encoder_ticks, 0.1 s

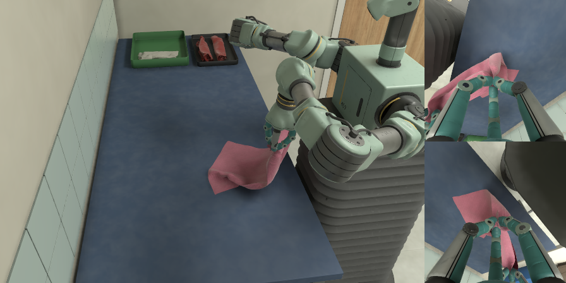R joints 101 14 -70 137 -115 129 153, 279 -56 206, 10 -6 -99, -27 96 -8, 2, tips 0 -4 148, 7 9 149, -9 7 147. L joints 108 35 -85 129 -110 109 117, 373 110 205, 10 -6 -99, 54 84 0, 2, tips 0 1 146, 6 -8 145, -11 -11 146. Torso joints 342. Base. Camera 660 934 874, -10 -79 -61, -99 13 0
3200,2213,1251,3611,741,3515,3794,2,0,-4,148,7,9,149,-9,7,147,3277,2447,1086,3512,796,3293,3380,2,0,1,146,6,-8,145,-11,-11,146,342,0,0,2048

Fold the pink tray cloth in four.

3201,2213,1252,3610,743,3515,3791,23,0,19,133,-21,-12,126,14,-8,129,3274,2441,1094,3507,794,3305,3445,16,0,-18,134,-15,8,129,11,7,130,342,0,0,2048
